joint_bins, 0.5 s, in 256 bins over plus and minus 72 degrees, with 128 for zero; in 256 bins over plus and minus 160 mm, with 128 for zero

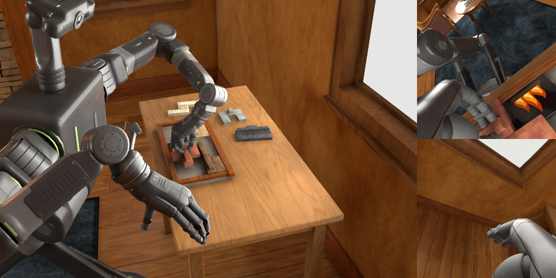R joints 134 79 -101 133 -97 83 -126, 409 -297 296, 0 -1 -100, 100 0 0, 96, tips 15 -12 123, 21 106 124, 4 106 125, -13 107 122, -28 104 102. L joints 106 71 -121 117 -63 86 60, 288 312 67, 0 -1 -100, 93 36 0, 11, tips 15 -33 124, 23 -59 125, 7 -59 126, -10 -42 56, -22 -42 51. Torso joints 244. Base. Camera 602 -919 910, -15 83 -54, 99 15 -4

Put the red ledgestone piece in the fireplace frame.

128 128 128 128 128 128 128 255 128 128 128 128 128 128 128 128 128 128 128 128 128 128 128 125 127 127 127 126 125 127 0 128 128 128 128 128 128 128 128 128 128 128 128 128 128 128 128 128 128 128
